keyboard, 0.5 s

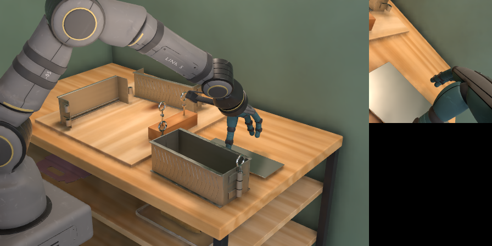R 130 555 1076, 2 100 2, 67 -3 74, 81, tips 13 -10 103, 18 89 104, 3 90 105. Base. Camera 600, 0 43 90, 100 0 0

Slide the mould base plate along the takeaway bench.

> a3 f4 s4
